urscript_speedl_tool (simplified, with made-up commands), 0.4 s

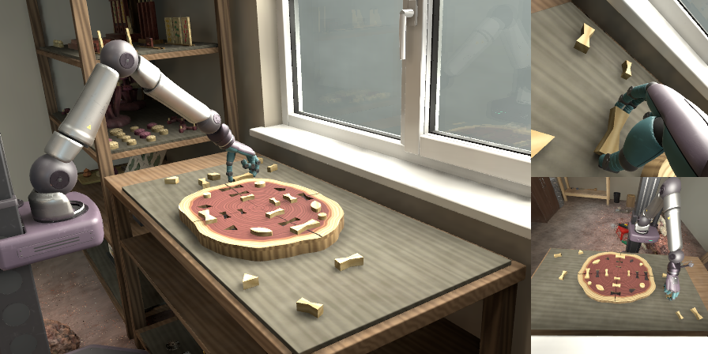R -113 548 1690, 0 100 0, 83 0 55, 70, tips 15 1 124, 24 86 125, 6 87 125, -10 40 66, -22 39 60. Base. Camera 582, -2 31 95, 100 6 0

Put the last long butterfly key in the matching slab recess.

speedl(in_tool([0.000, 0.000, 0.000, 0.00, 0.00, 0.00]), a=5)
rq_move(116)
set_thumb([0.002, 0.059, -0.003])
set_index([-0.002, -0.029, -0.003])
set_middle([0.000, -0.016, -0.002])
set_ring([0.000, 0.000, -0.008])
set_little([0.001, 0.001, -0.004])
set_base([0.000, 0.000, 0.000])
